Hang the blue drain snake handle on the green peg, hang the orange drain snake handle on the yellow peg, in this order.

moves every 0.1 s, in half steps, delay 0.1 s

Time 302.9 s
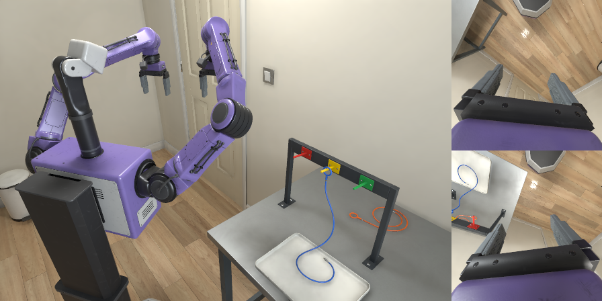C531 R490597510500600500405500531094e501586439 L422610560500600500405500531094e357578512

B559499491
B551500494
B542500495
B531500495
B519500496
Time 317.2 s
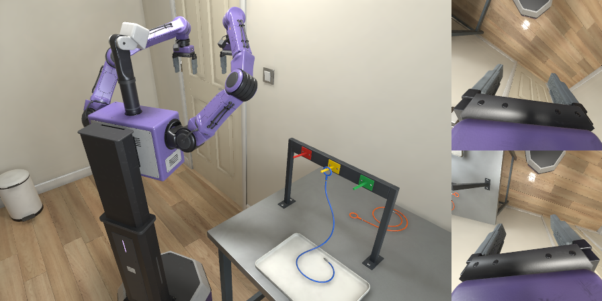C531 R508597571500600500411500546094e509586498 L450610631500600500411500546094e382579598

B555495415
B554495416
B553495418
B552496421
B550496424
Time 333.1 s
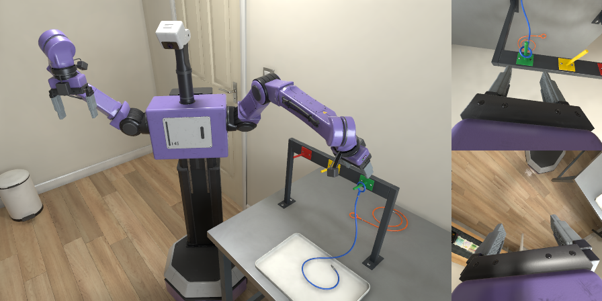C531 R376597469500600500600500502094e342586532 L599635448547583530447499585060e532586504

L544464572485528532500
L545474576488530529500
L544482578489532528500
L546492582493536526500e547482593
L545500585495538525500e531486574
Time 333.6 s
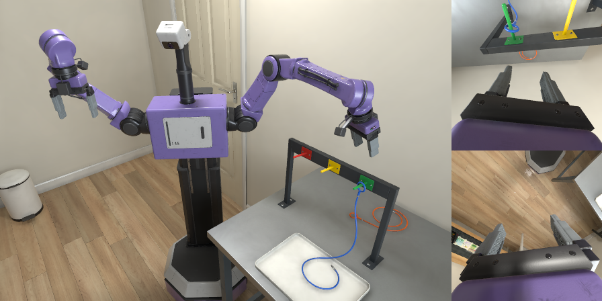C531 R376597469500600500600500502094e342586532 L608629463533593513467499594060e541578523

L546506586497538524500e506486546
L544510583497538521500e492488524
L543518579497538521500e494494510
L541532576497540520500e505502506
L538558570498540519500e518508504
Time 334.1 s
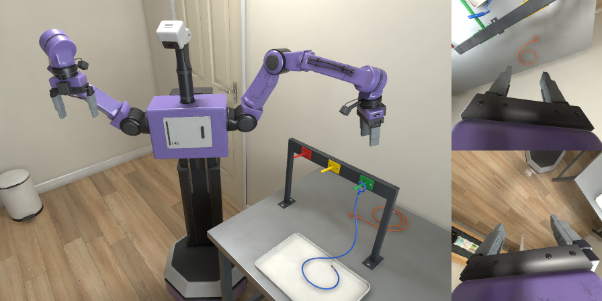C531 R376597469500600500600500502094e342586532 L619633484516599501500499600060e544575534

L534582559499540516500e526512502
L526606543502538513500e524516485
L515620526502534508500e518518464
L507628514503528505500e510524445
L504630507502526504500e510530436
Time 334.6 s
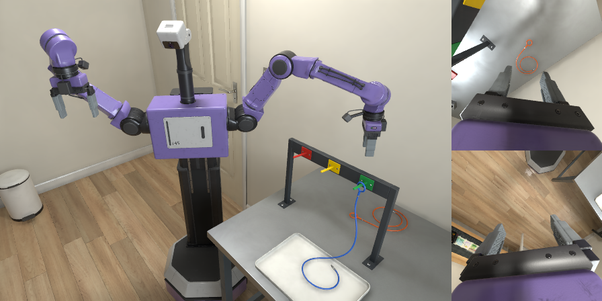C531 R376597469500600500600500502094e342586532 L624653493507600498525500597060e548578532

L503630505502526504500e516538435
L505630504501526502500e526542451
L507630505501524502500
L505632504501524502500
L505632504501526502500
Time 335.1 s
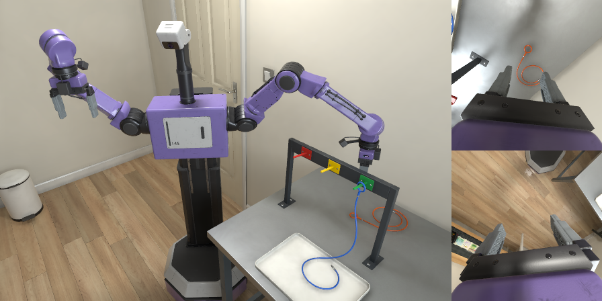C531 R376597469500600500600500502094e342586532 L626685494503600499545499589060e555589520

L502630504501526502500
L504630503501526502500
L504628503501524502500
L504624503499524503500
L503612501499522503500
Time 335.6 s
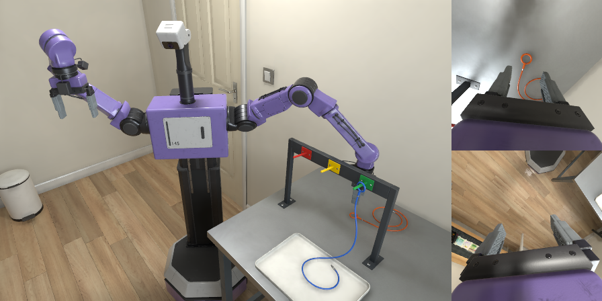C531 R376597469500600500600500502094e342586532 L626714495501600500562500579060e567604518

L503588501499516503500
L502562499500512500500
L500532500
hold
hold
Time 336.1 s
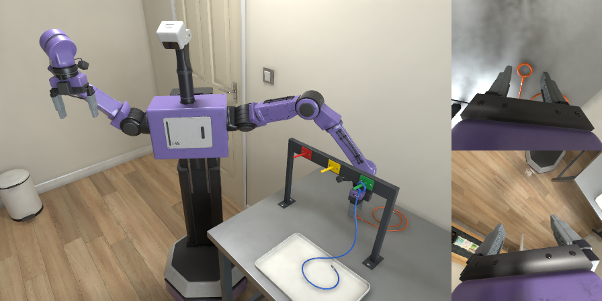C531 R376597469500600500600500502094e342586532 L627728496500600500568500573060e572613518

hold
hold
L499500498
L498504496
L496508497500498500500
L496510497
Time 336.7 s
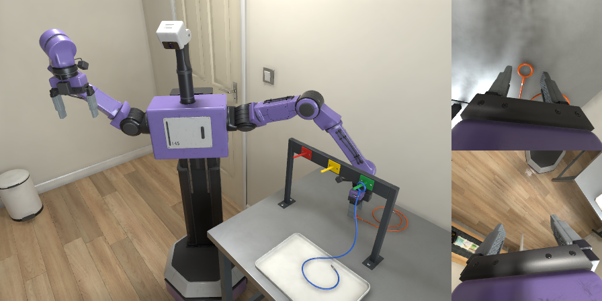C531 R376597469500600500600500502094e342586532 L626728495500600500568500573060e572613518

L496512497
L496512497500498500500
L499512498
L500512500
L500512500
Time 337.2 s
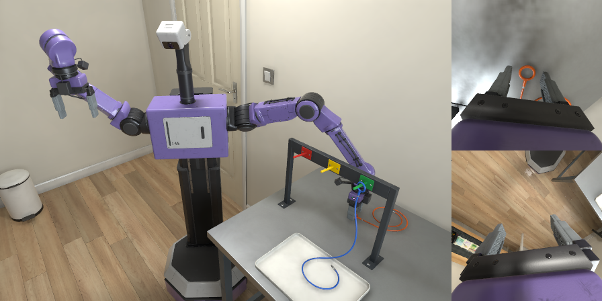C531 R376597469500600500600500502094e342586532 L626731495500600500567500574060e573615517

L500512500
L500512500
L500512500
L500500500
hold
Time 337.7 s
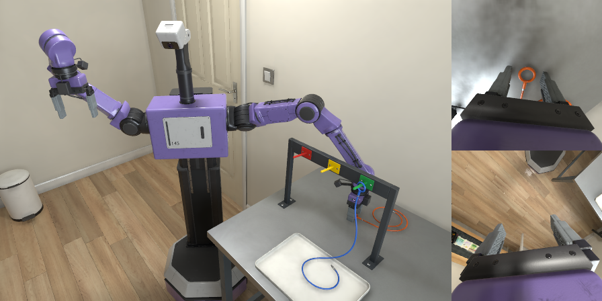C531 R375597469500600500600500502094e342586532 L626732495500600500567500574060e573616517

hold
hold
hold
hold
L500500500500500500462
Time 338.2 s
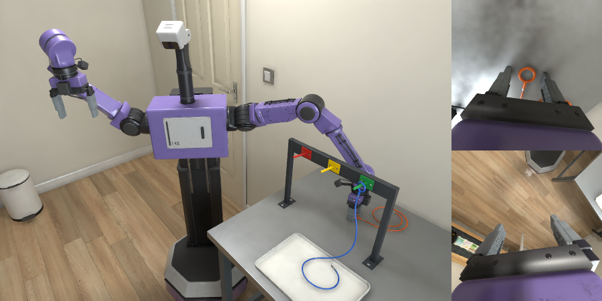C531 R376597469500600500600500502094e342586532 L626732495500600500567500574060e573616517

hold
hold
hold
hold
L498488501504504503500
L498470501507510505500
